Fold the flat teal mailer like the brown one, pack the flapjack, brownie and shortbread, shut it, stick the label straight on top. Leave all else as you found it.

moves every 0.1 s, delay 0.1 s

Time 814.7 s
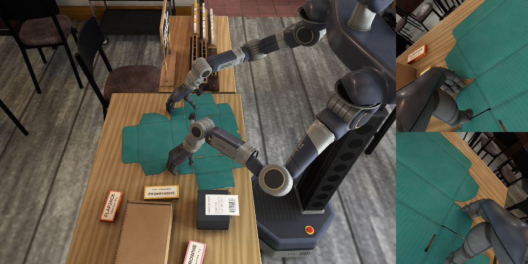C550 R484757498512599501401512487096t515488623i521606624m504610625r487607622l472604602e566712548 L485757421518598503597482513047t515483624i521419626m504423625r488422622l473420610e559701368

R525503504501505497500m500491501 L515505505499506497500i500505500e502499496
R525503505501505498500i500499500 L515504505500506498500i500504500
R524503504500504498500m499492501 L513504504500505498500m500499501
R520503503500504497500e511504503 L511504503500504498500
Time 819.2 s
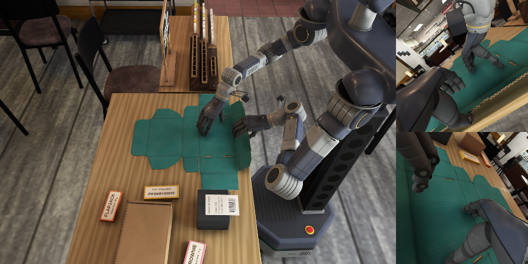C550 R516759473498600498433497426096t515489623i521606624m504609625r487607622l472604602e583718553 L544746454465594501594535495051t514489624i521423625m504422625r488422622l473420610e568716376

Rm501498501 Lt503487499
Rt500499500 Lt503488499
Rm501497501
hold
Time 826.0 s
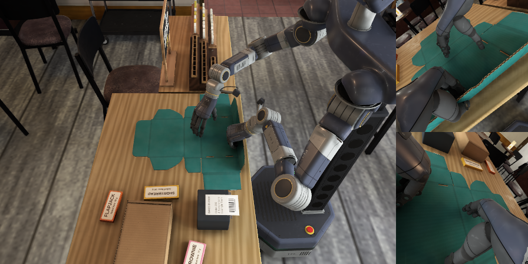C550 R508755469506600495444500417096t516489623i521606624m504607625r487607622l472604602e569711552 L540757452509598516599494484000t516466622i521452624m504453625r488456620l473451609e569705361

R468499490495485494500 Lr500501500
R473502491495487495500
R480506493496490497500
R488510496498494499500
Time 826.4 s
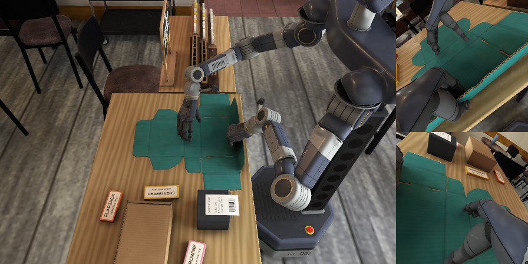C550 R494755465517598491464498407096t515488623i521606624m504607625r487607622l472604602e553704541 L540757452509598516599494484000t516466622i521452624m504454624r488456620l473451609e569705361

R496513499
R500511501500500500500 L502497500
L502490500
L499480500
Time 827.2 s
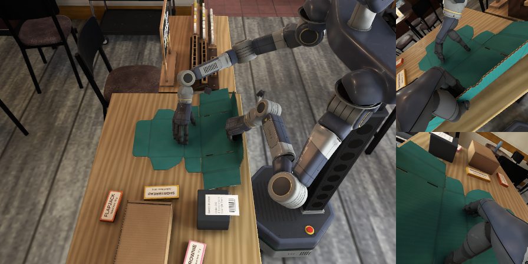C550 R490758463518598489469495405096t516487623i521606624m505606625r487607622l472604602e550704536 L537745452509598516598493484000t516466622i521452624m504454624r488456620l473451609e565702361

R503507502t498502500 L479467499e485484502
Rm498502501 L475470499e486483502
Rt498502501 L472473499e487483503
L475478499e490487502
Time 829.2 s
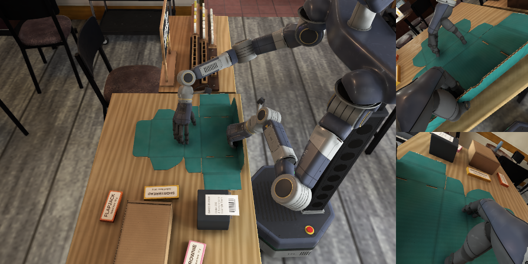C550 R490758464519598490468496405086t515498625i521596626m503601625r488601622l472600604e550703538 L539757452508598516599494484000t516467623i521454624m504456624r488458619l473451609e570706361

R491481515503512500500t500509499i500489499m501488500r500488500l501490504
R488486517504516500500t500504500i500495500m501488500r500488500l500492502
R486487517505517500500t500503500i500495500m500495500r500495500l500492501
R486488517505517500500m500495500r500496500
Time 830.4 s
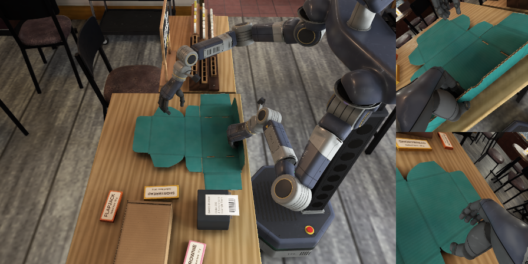C550 R472740486514599499414511451055t515512624i521582625m504582625r488583622l473585609e548688549 L540757452509598516599494484000t516467623i521454624m504456624r489458619l473451609e570706361

R486487516504517500500
R488489515504516500500
R490490514504513500500
R493493509503509500500
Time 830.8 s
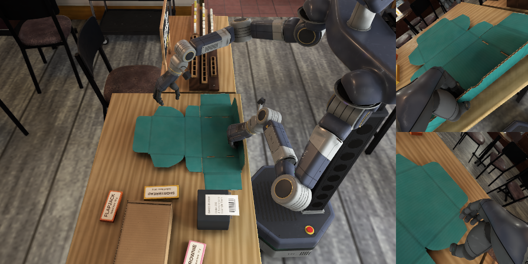C550 R467735492514599501405513472055t515512624i521582625m504582625r488583622l473585609e546685548 L540757452509598516599494484000t516467623i521454624m504456624r489458619l473451609e570706361

hold
hold
R501501500500500500500
R496506499500505499500
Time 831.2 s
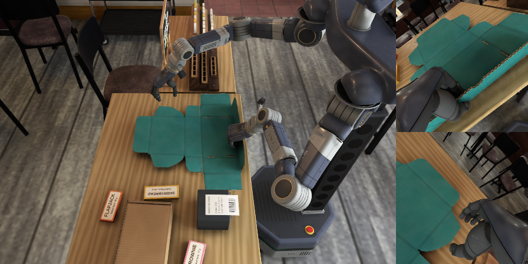C550 R465734494514599503403514480055t515512624i521582625m504582625r488583622l473585609e545683547 L540757452509598516599494484000t516467623i521454624m504456624r489458619l473451609e570706361

R491513498500510498500 L502503499
R487518497500513497500 L503504499
R485520497500515496500
R485520496500516496500 L504504500m502513491
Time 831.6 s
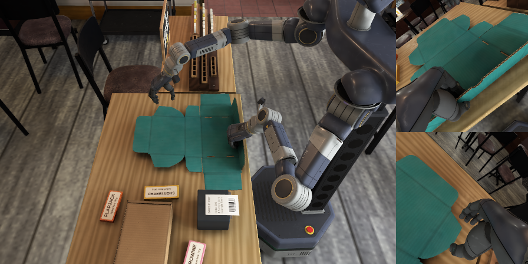C550 R460740494518598500402518496055t515512624i521582625m504582625r488583622l473585609e541684539 L540757452508598516599494484000t516467623i521454624m504456624r489458619l473451609e570706361

R486521497501515497500
R492523498501509499500e493501478 L505505500
R498523500500503500500
R501521501500501500500 L505505500
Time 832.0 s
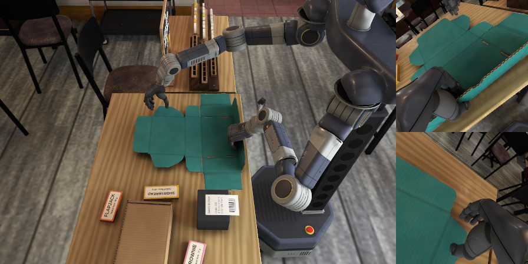C550 R455750492522597497403522513055t515512624i521582625m504582625r488583622l473585609e538685529 L540757452508598517599494484000t516467623i521454624m504456624r489458619l473451609e570706361

R502518500 L505505500
R506510500
R511502500
R513498501
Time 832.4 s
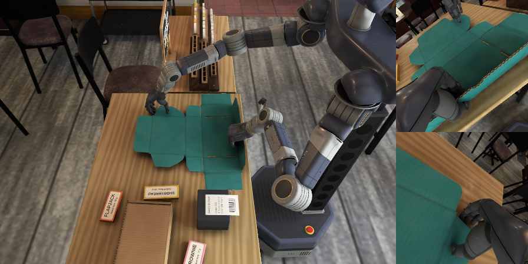C550 R456757492523597497404523513055t515512624i521582625m504582625r488583622l473585609e538688529 L541757452508598517599495484000t516467623i521454624m504455624r489458619l473451609e570706361

R512496501
R511485501
R511473500
R512467500e501488514
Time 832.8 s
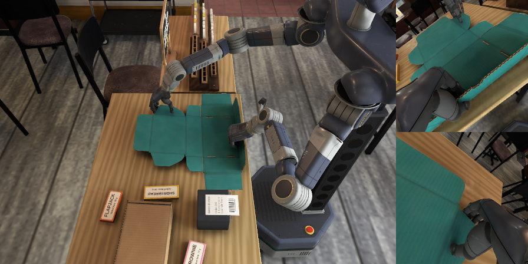C550 R461752493522598497403522514056t515512624i521584625m504582625r488583622l473585609e541687536 L541757452508598517599494484000t515467623i521454624m504456624r489458619l473451609e570706361

R512467500e500486513
R512467500e501487512 Lm502513492r500502499
R513468500500500501500i500497500e502489512
R517470500500500503500i500497500
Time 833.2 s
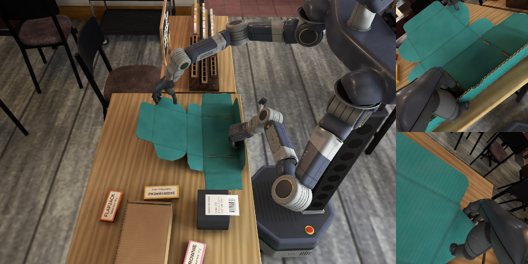C550 R466738493522598497403522514056t515512624i521583625m504582625r488583622l473585609e542682543 L541757452508598517599494484000t515467623i521454624m504456624r489458619l473451609e570706361

R522472500501500505500
R525474500501500506500
R526477500501500506500
R528479501501499506500e511495518
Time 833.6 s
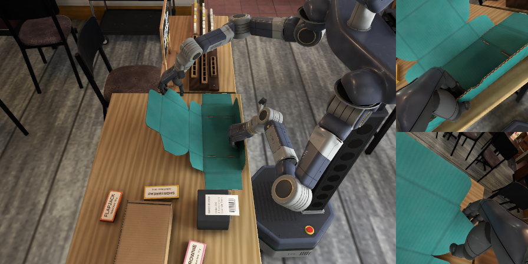C550 R475726493513599498402513514056t515512624i521582625m504582625r488583622l473585609e546680551 L541757452508598516599494484000t515467623i521454624m504456624r489458619l473451609e570706361

R529480500501499506500e511494517
R529483500501500505500
R528487500501500505500
R529490500500500505500
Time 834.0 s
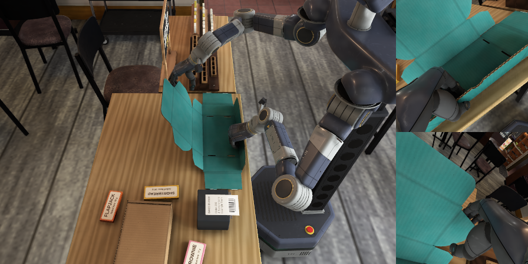C550 R485719494505600500401505514056t515512624i521582625m504582625r487584622l473585609e550679557 L541757452508598516599494484000t515467623i521454624m504456624r489458619l473451609e570706361

R528492500501500504500 Li497523486m502512493r501503498
R517495500501500502500r500498500
R506498500
Re500497502
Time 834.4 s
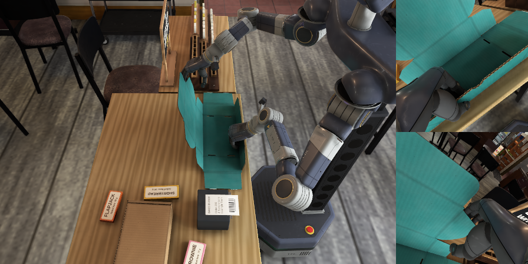C550 R495715494498600500401498514056t515512624i521582625m504583625r487584622l473585609e554680561 L541757452509598516599494484000t515467623i521454624m504456624r489458618l473451609e570706361

Rr500498499
R501500500500500500500
Ri500500501 L501505499
Ri500501500 L500505499 B499500500
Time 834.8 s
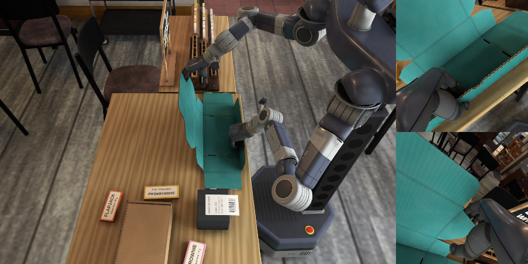C550 R495715494499600500401499514055t515512624i521582626m504583625r487583621l473585609e554679561 L541757452509598516598494484000t515467623i521454624m504456624r489458618l473451609e570706361

Rr500498500 L498505499 B497500500
R501499500 L497505499 B495500500
L495505499 B494500500
Rr500498501 L493505499 B492500500
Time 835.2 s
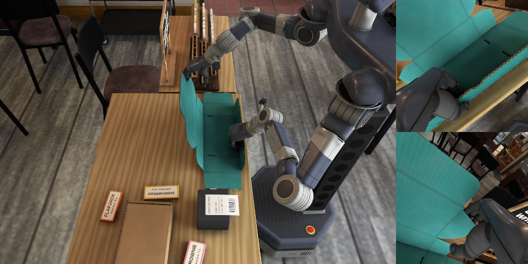C550 R497715494499600500401499514056t515512624i521582625m504583625r487583621l473585609e556679561 L541757452509598516598494484000t515467623i521454624m504456624r489458618l473451609e572706361

L491505499 B491501500
L490505499 B489501500
L489505499 B488500500
L487505499 B486500500
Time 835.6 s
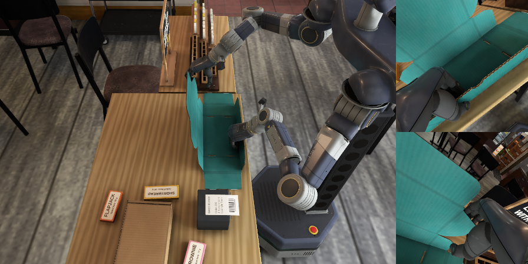C550 R502715494499600500401499514056t515512624i521582625m504583625r487583622l473585609e561679561 L541757452509598517598494484000t515467623i521454624m504456624r489458618l473451609e575705361

L486505499i497522488m502511494r500502498e494496502 B486501500
Rm500499500 L486505499e493495502 B485501500
L485505499 B485500500
L485505499 B484500500
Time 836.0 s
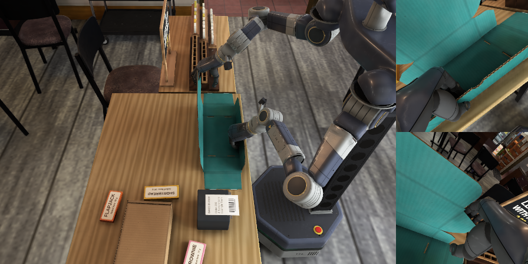C550 R509715494499600500401499514056t515512624i521583625m504583625r487583622l473585609e567679561 L541757452509598516598494484000t515467623i521455624m504456624r489459617l473451609e579703362

Rr500499499 L485505499r500501500 B484501500
L485505499 B484501500
L486505499 B485500500
L486505499 B485500500
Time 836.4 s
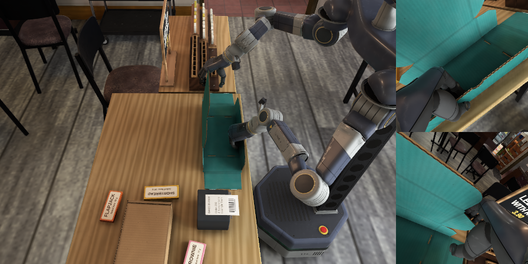C550 R516715494499600500401499514056t515512624i521583625m504583625r487582621l473585609e574679561 L541757452509598516598494484000t515467623i521455624m504456624r488458618l473451609e584702363

L487505499e494496503 B486501500
L488505499e494496503 B487501500
L489505499e495497504 B488500500
L490505499e496498503 B489500500
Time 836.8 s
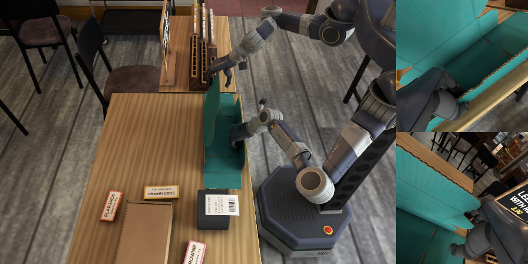C550 R521715494499600500401499514056t515512624i521583625m504583625r487582621l473585609e579679561 L541757452509598516598494484000t515468623i521455624m504456624r488458618l473451609e586701364

Rr500500501 L492505499e497499503 B491500500
Rm500498500 L493505499e497500503 B492501500
Rr500501500 L495505499e497500503 B494501500
L497505499e498500502 B496500500
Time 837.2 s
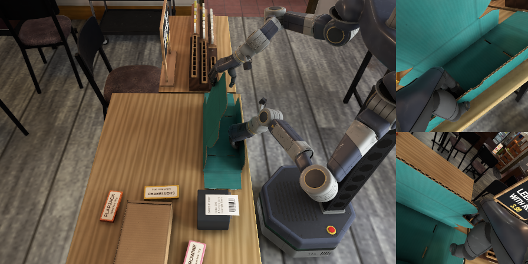C550 R525715494499600500401499514056t515512624i521583625m504583625r487583622l473585609e584679561 L542757452509598516598494484000t515467623i521455624m504456624r488458618l473451609e590699365

hold
hold
hold
hold
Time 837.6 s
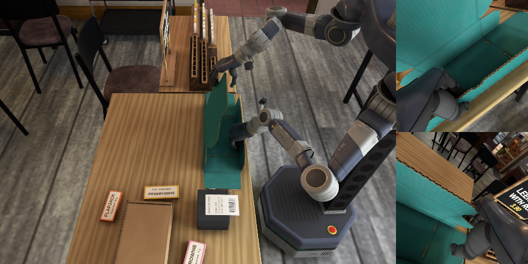C550 R525715494499600500401499514056t515512624i521583625m504583625r487583621l473585609e584679561 L541757452509598516598494484000t515468624i521455624m504456624r488458618l473451609e590699365

Rm499498500
hold
hold
R507505502501501507500m500498499 L504500499501500507500
R514510504502502514500 L507501499502500515500
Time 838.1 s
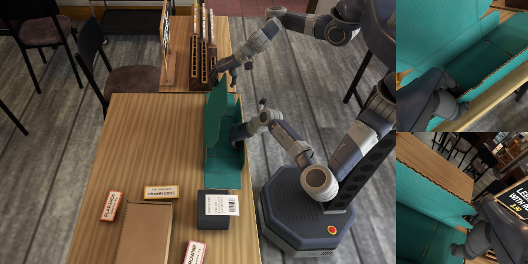C550 R526716495495600501401494514056t515512624i521583625m503582625r487583621l473585609e585680562 L542756452505598517599498483000t515467624i521455624m504456624r488458618l473451609e591700364

R520512503502503514500 L509502499503500518500
R525512502501502509500m501499500e513511506 L510503499503500518500
R530515501500501502500e512509506 L509504499503500517500
R533518500500500497500e511510504 L508504499503500515500
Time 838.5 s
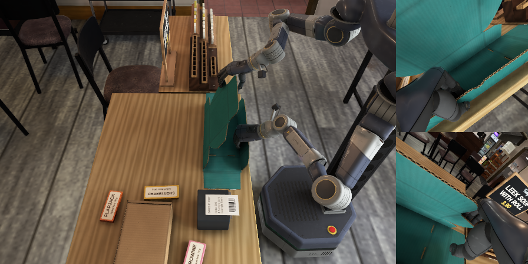C550 R534721496480598503403480517055t515512624i521583625m504582625r487583621l473585609e590685565 L544756452481596520596523484000t515467623i521455624m504456624r488458618l473451609e601708362

R530519499500500495500e510510503 L506504500503500509500
R525520500499500496500m500500501e511510502
R521521500499500496500e510509502 Lt501465483i497520489m502511493r501503499
R519519500500500496500
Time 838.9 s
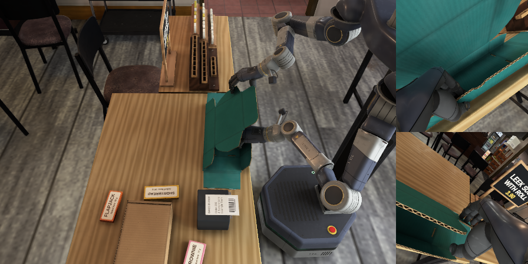C550 R548731496487599502402487517056t515512624i521583625m504582626r487583621l473585609e597690567 L545756452469592523592535484000t515467623i521455624m504456624r488458618l473451609e609713361

R512511500
R505503500500500499500m500499499
hold
R501500500
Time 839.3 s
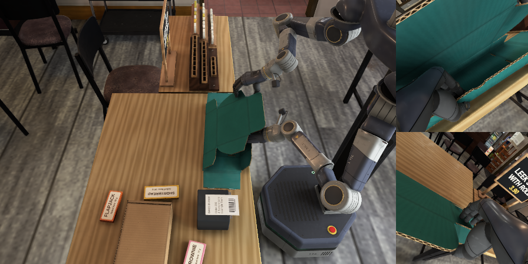C550 R551733496489599502402489517056t515512624i521583625m504583625r487583621l473585609e598691567 L545756452469592523592535484000t515467623i521455624m504456624r488458619l473451609e609713361

Ri500499500m499499500
hold
R493493500500500501500
R480480500501500503500
R469473500501500505500i500499500 Lt502465483r501504498
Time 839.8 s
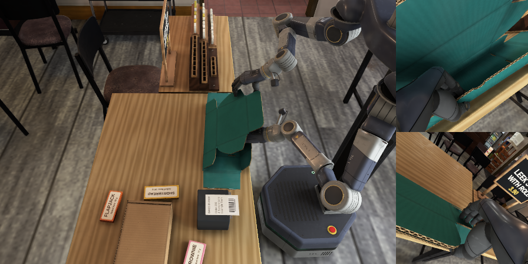C550 R546729496487599503402486517056t515512624i521582625m503582625r487583621l473585609e596690567 L545756452469592523592535484000t515467623i521455624m504456624r488458619l473451609e609713361

R464473500500500505500e485486495
R463475500500500504500m501499500e484483495
R462477500501500503500e483484493
R462481500e484487491 L500503500500499497500
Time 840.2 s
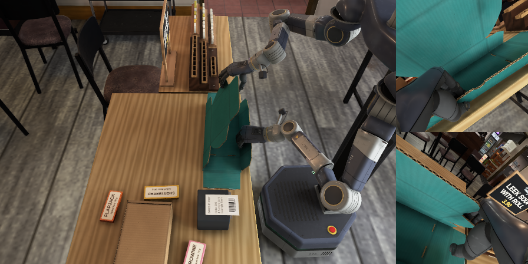C550 R529719496481598504403481517055t515512624i521582625m504582625r487583621l473585609e589683564 L545756452469592523592535484000t515467623i521455624m504456624r488458619l473451609e609713361

R463485500499500500500i500501500e486489491 L499503500500500494500
R461488501499500498500m500500499e485489489 L498504500500500490500
R457487501499500496500m500501500e482489485 L497504500500500487500
R454483500499500494500m500501500e479484482 L496504500500500486500
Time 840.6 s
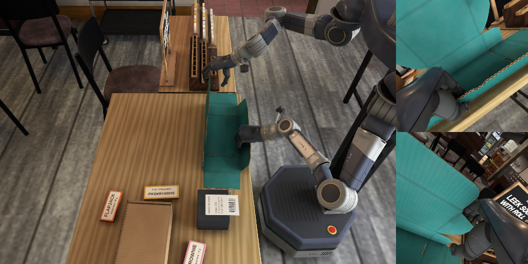C550 R512713496485599503403485517056t515512624i521582625m504582625r487583621l473585609e582678559 L544756452481596522596523484000t515467623i521455624m504456624r488458619l473451609e603709361

R455477500499500491500e476479477 L496505500500500485500
R465477505498498491500t500508500i500492500m500492500r500492500l500490500e483481483 L497505500500500485500
R479485514496493493500t500512500i500488500m500488500r500488500l500487500e497489499 L497506500499500485500i497519490m501510494r501504498
R493494524495489496500t500511500i500489500m500489500r500489500l500494500 L497506500499500485500
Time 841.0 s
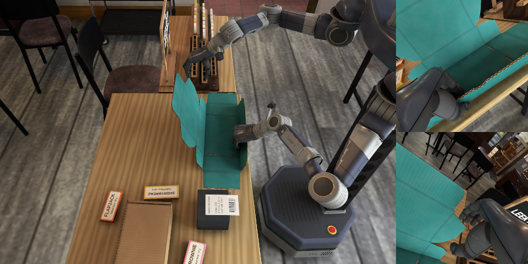C550 R496704498499600499401499512042t515518624i521576625m504575625r487576621l472576609e575670553 L543757452501598521598503483000t515468624i521455624m504456624r489458618l473451609e594701362

R503501531495486499500t500510498i500495499m500498499r500495500l500497500 L497506500500500485500
R508505533495484500500t500501500i500497500m500498500r500498500l500498500 L497506500500500485500m500509495
R509507533494483500500t500506499i500496499m500498500r500499500 L497507500499500485500e484487509
R509507531495484499500t502519495i500488498m500493499 L497507500499500486500e486489509
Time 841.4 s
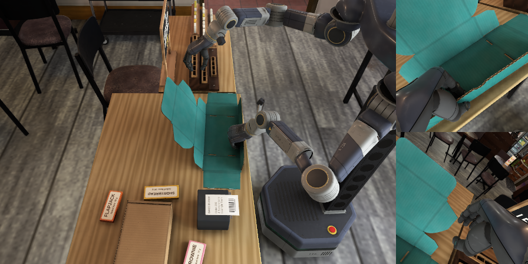C550 R499706512501600491401500489029t515525624i521569625m504570625r487571621l472573609e586677564 L542757452521596520597482482000t515468624i521455624m505456624r488459618l473451609e587695364

R508506528496486499500t500503500i500498500m500499500 L498506500500500488500e491494508
R505504519497490500500t499492502i500504501 L499506500501500492500e495498506
R503501508t499488503 L501505500500500496500
R501500501500499500500
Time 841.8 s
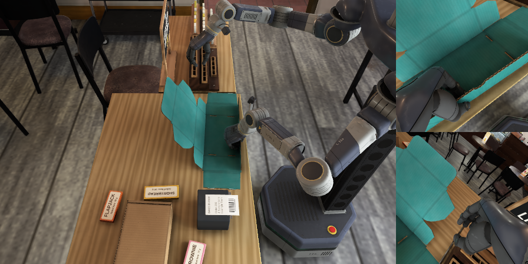C550 R501708520503599486403500474025t515528624i521567625m504569625r487570621l472572609e591680567 L541757452532593520594472482000t515468624i521455624m505456624r489459618l473451609e585693366

hold
Rt500499500
R501499499
R501501499500499500500
R501510501500497500500 L502505500501500500500
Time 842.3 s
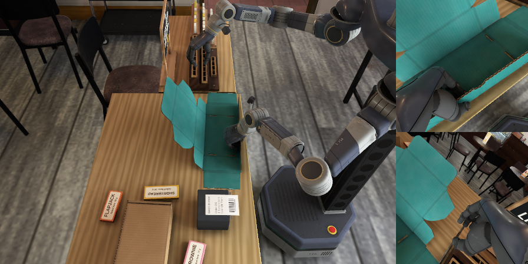C550 R501708520504599486404500474029t515525624i521569625m504569625r487570621l472572609e591680567 L541757452532593520594472482000t515468624i521455624m505456624r489459618l473451609e584692366

R502523503499494500500 L503505500501500501500t502464482i497517490m500508495r501503498
R502537506499489499500e506518497 L504505500500500502500
R502548508499486499500e505521494 L504506500500499503500
R503552507498486499500e504524491 L505506500500499505500
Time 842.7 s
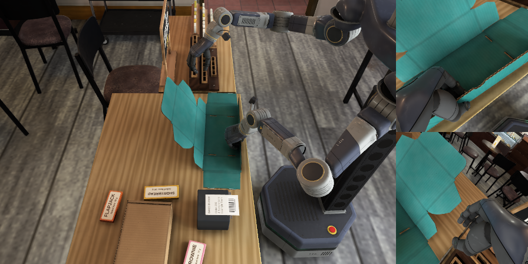C550 R501720522506599486408500462029t515524624i521569625m504569625r487570621l472572609e593685567 L541757452529594520595475482000t515468623i521455624m504456624r489459618l473451609e585693366

R503552504498487500500e501523489 L506507500500500506500
R500551498499491500500 L506507499500500506500t505461480i497519490m502509495r500498502
R497548490500496500500 L507508499500500506500
R497539482 L506509500501499505500
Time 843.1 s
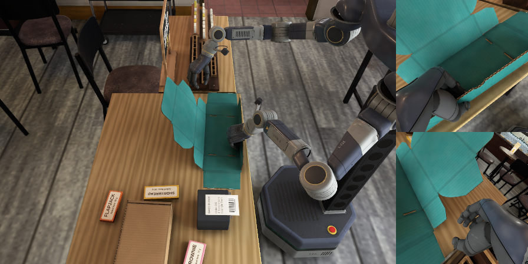C550 R502743522510598485415500447029t515524624i521569625m504569625r487570621l472572609e594695562 L542757452518596520597485482000t515467623i521455624m504456624r489457619l473451609e587695364

R498527478 L506509500500499503500
R498515479 L506510500500500502500
R500506483 L505510500500500501500
R510495490e505500505 L505510500
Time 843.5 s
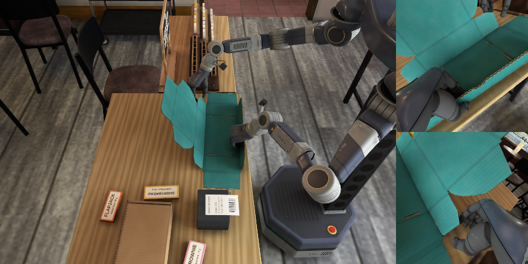C550 R501754513510598485415500447029t515524624i521569625m504569625r487570621l472572609e592702555 L543757452511597521598493482000t515467623i521455624m503455624r489456620l473451609e590697363

R520487495
R528483496
R531484492
R529488484
